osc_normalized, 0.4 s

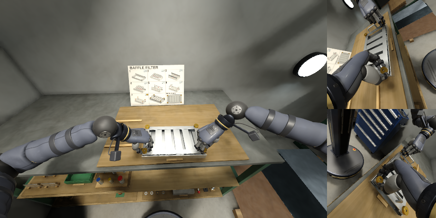R 401 -194 923, 0 0 -100, -35 94 0, 16, tips 11 31 123, 25 62 125, 5 63 125, -10 41 57, -22 41 52. L 398 89 923, 1 0 -100, -36 93 0, 16, tips 20 -31 124, 24 -65 125, 6 -60 125, -10 -42 57, -22 -42 52. Base. Camera 136 0 1398, 76 0 -65, -1 -100 0

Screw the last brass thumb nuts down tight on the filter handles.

[-0.002, 0.000, 0.001, 0.000, -0.006, -0.251, 0.98, 0.012, 0.000, -0.003, 0.000, 0.000, 0.000, 0.000, 0.000, 0.000, -0.002, 0.008, -0.008, 0.000, 0.000, 0.000, 0.003, 0.003, 0.002, -0.002, 0.002, -0.248, 0.97, -0.007, -0.001, 0.000, 0.001, -0.007, 0.002, 0.000, 0.000, 0.000, 0.000, 0.000, 0.000, -0.002, -0.004, -0.006, 0.000, 0.000, 0.000]
